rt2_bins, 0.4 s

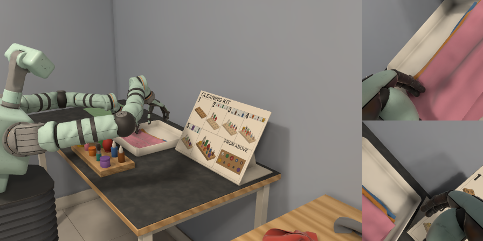R 690 -125 947, -1 -1 -100, 100 0 -1, 69, tips 13 -2 104, 18 80 105, 4 80 105. L 661 98 822, -1 0 -100, -100 0 1, 68, tips 13 2 104, 18 -77 106, 3 -80 105. Base. Camera -110 -1445 1461, 55 77 -32, 82 -58 0

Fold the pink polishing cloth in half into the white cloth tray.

0 128 128 128 128 128 128 35 128 128 128 128 128 128 128 128 128 123 128 128 128 128 128 63 128 115 130 128 132 128 128 133 129 128 128 128
